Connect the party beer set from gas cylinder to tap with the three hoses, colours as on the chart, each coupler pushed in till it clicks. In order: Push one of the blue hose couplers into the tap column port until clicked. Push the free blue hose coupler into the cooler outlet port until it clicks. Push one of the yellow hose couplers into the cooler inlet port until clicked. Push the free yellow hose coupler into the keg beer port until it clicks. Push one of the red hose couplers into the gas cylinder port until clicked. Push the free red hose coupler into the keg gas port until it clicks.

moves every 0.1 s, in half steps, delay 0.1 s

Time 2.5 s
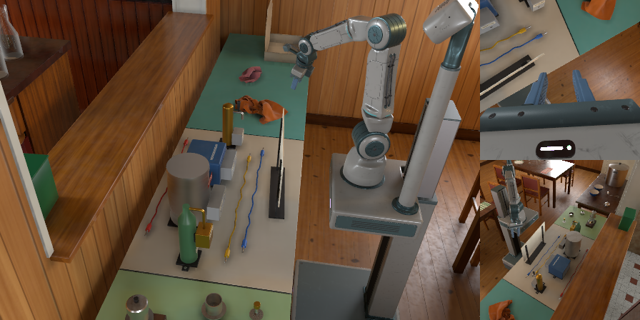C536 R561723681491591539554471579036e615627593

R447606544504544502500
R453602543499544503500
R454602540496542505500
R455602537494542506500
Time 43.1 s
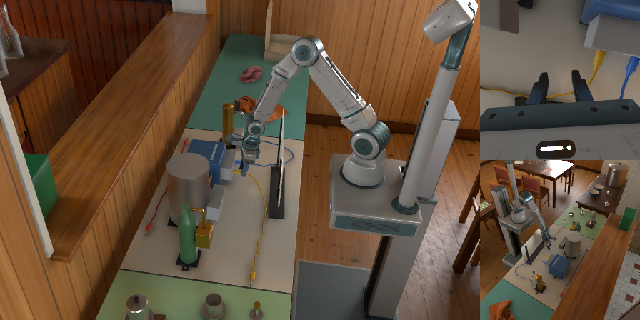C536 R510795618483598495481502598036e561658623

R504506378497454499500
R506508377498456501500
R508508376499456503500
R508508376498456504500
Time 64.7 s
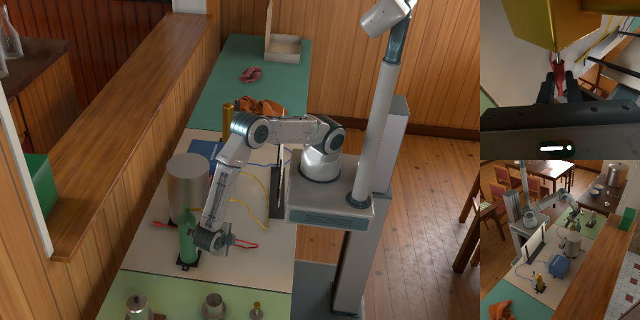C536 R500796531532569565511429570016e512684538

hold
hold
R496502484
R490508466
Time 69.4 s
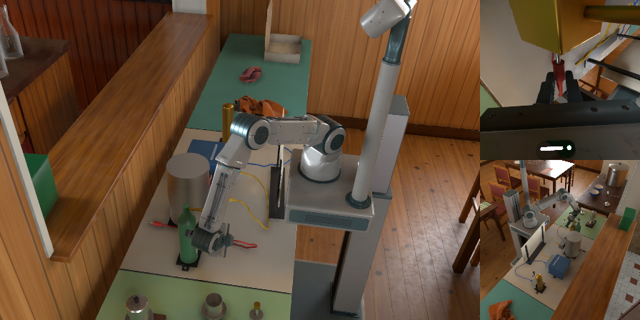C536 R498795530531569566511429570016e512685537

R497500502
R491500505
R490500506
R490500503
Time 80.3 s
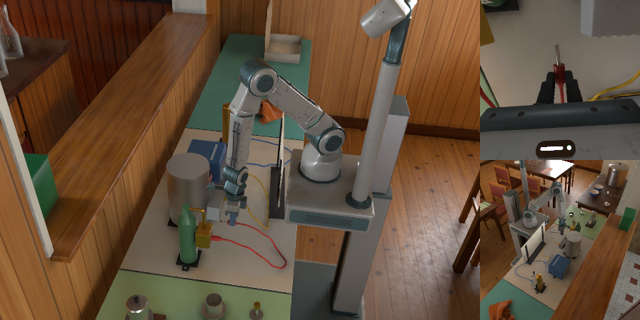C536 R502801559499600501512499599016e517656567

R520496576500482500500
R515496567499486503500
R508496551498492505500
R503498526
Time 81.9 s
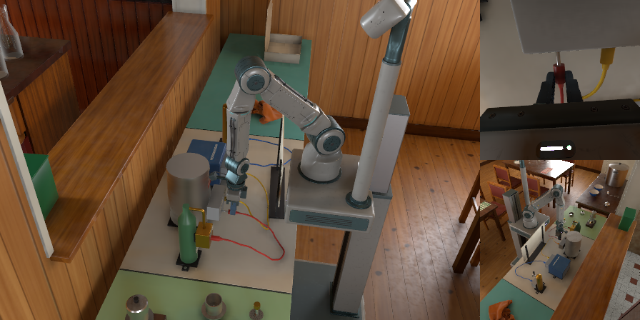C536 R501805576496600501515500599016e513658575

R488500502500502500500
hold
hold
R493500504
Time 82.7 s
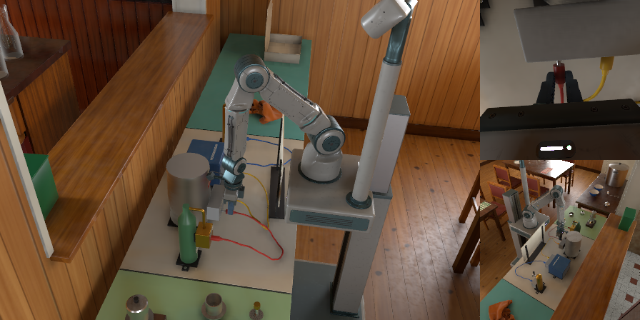C536 R499805576497600500515500599016e512658578

hold
R484500504
R477500504
R471500505
R469500506
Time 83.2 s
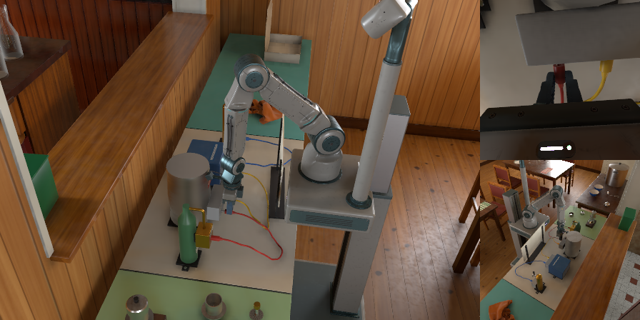C536 R498804576498600501515500599015e512658579

R464502506
R473514506
R497502499500500500500
hold
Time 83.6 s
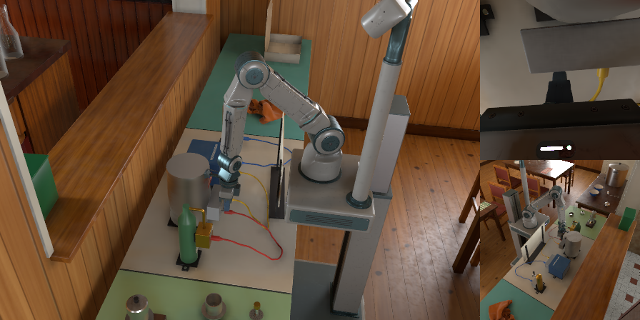C536 R495803577497600500516500599000e512657582

hold
hold
hold
R499510498
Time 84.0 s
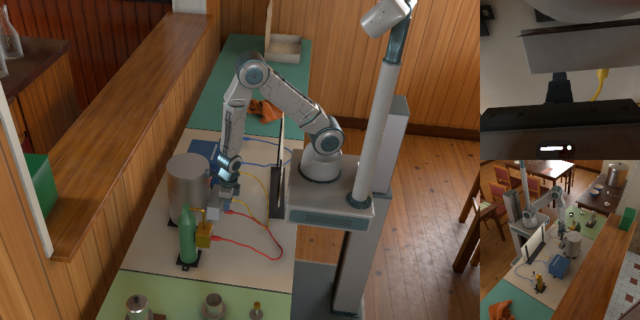C536 R495803577497600501516500599000e512657582

R501516497499500503500
hold
R501516497
hold
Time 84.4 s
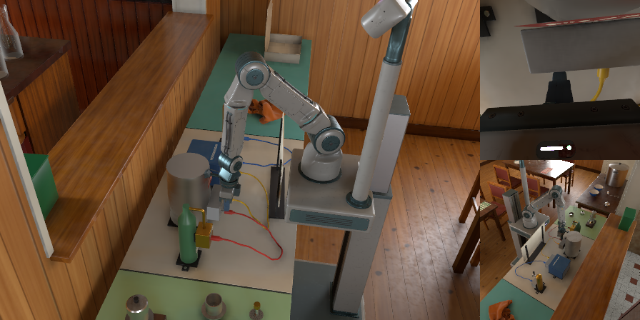C536 R495803577496600500516500599000e512657580

hold
R502480499
R504448500502498499536
R512452500
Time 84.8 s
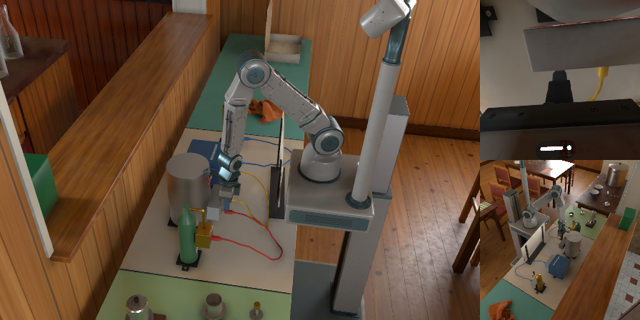C536 R495800577496600500516500599000e514656581

R520480498500500500500
R513502495
R508506498
hold
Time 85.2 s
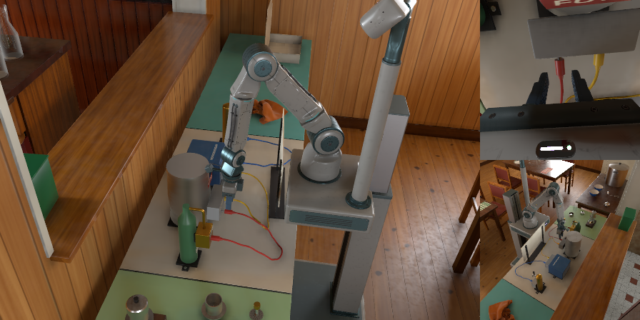C536 R498796576496600501515500599036e519651583

hold
hold
R498518501
R496536500
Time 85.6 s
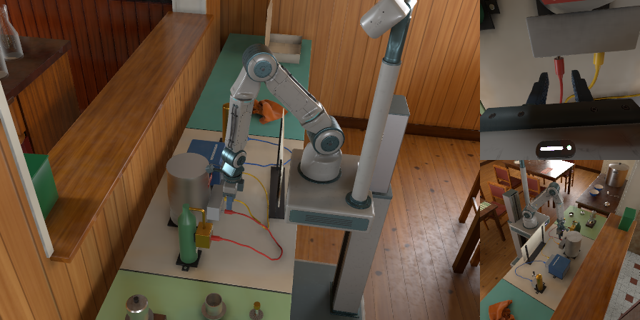C536 R498797576496600501516500599036e518652581

R495548498
R496548500
R498538501
R498526501
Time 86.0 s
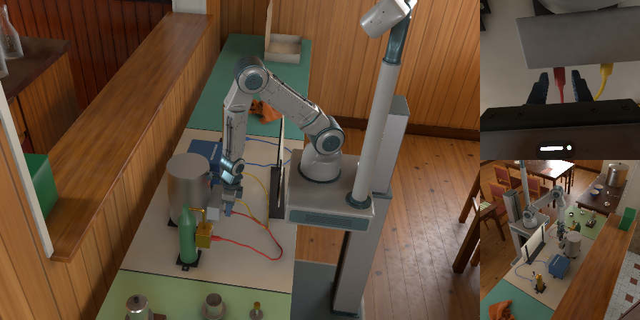C536 R497806576496600501515500599036e512658577

R500512500
hold
hold
R500500500500500500464
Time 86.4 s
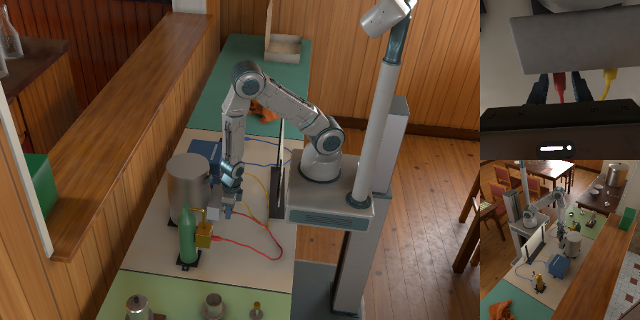C536 R497808576496600501515500599036e509662575

hold
hold
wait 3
R494500501
R488500502
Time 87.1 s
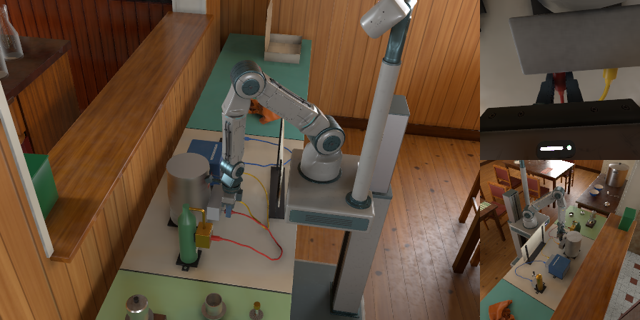C536 R497808576496600501515500599016e509662575

R483500503
R479500503
R474500503
R472500504
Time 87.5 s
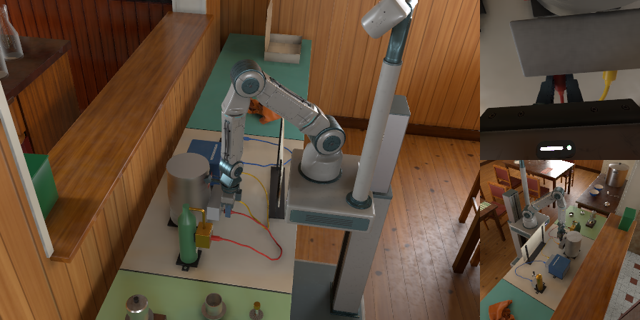C536 R496808577498600501515499599016e509662578

R471500505
R468500504
hold
hold
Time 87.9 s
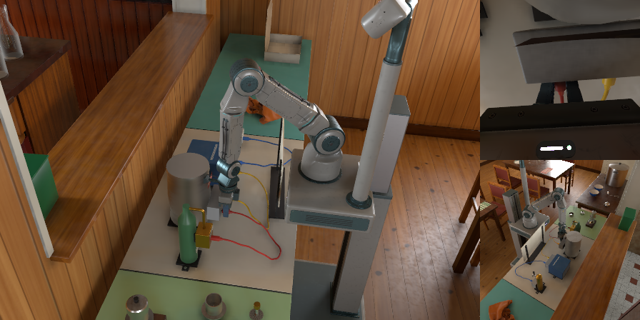C536 R494808577498600501515499599016e508662580

R483500503
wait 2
R481500504
R477500504
hold
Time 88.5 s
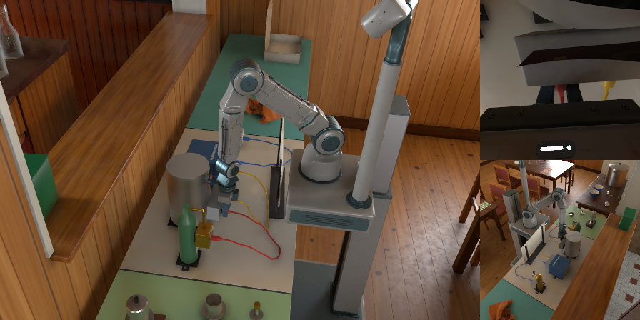C536 R494808577498600501515500599016e508662580

hold
R492500502
R500500500
R503500501
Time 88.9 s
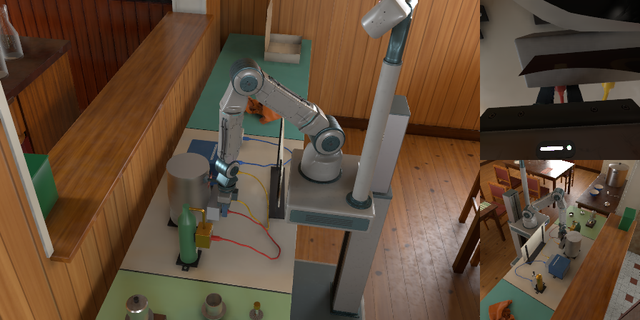C536 R494808577498600501515500599016e508662580

hold
hold
R501498502501500502519
hold
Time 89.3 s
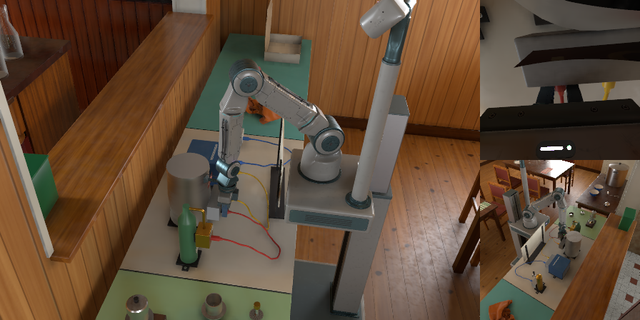C536 R493809577497600501515500599016e508662578

hold
hold
R502492499
R506474499
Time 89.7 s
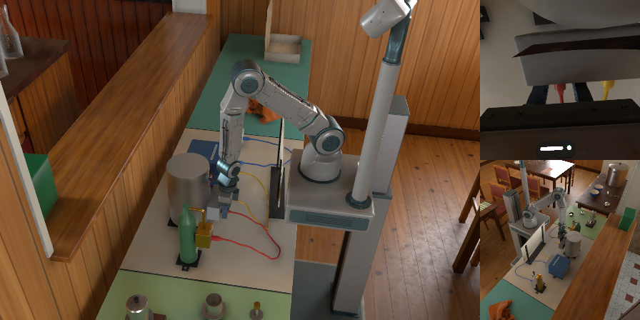C536 R494808577496600501515500599035e509662577

R509452500500500500505
R511430499
R512412498500500500511
R515398494
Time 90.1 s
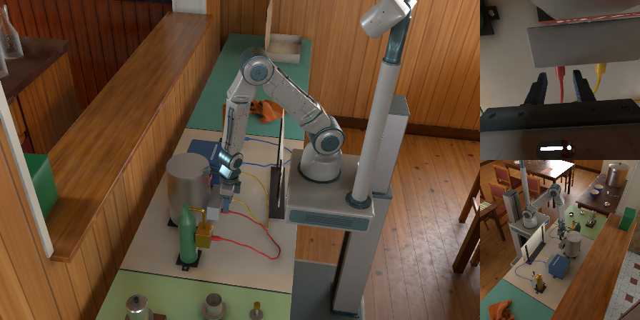C536 R496794576496600501515500599050e520649584

R514392492500500500509
R514390492e600436551
R512398493e595448538
R510414494e585460521
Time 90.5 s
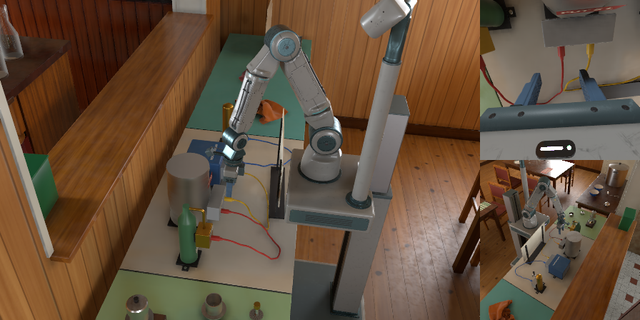C536 R498774575495600501515500599059e536638592

R508436493
R504460495
R501478497
hold
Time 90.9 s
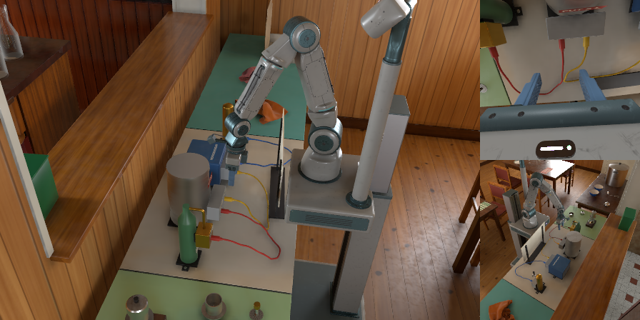C536 R500761574496600501515500599059e551632594

hold
hold
hold
hold
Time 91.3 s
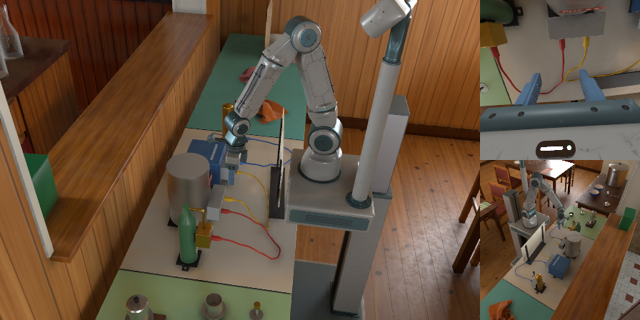C536 R500761573496600500515500599059e551632594

hold
hold
hold
hold
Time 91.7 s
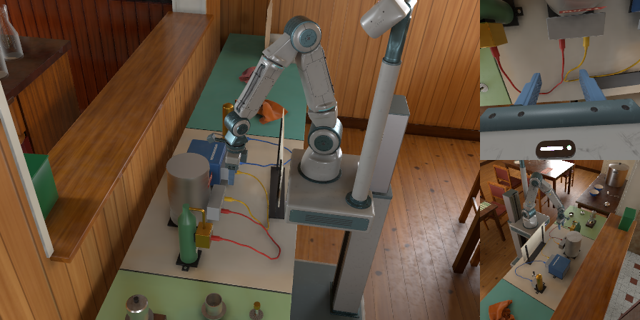C536 R500761573496600500515500599059e551632594

done
